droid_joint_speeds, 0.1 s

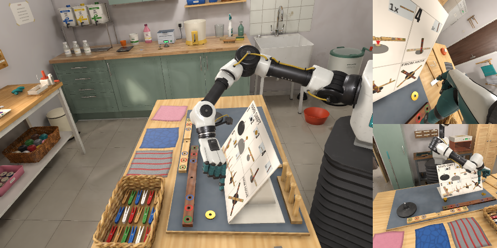R joints -28 113 84 -19 43 77, 489 -428 170, 24 -11 -96, 46 89 1, 72, tips 15 -12 123, 15 106 124, 6 44 75, -10 40 66, -22 39 60. Torso joints 333. Base. Camera 1011 -69 770, -65 -56 -51, -60 79 -10

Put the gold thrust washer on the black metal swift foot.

[0.13, -0.09, 0.05, -0.16, 0.00, 0.09, 0.25, 0.000, 0.000, 0.000, 0.000, 0.000, 0.000, 0.000, 0.000, 0.000, 0.000, 0.000, 0.000, 0.000, 0.000, 0.000, -0.073, 0.000, 0.000, 0.00]
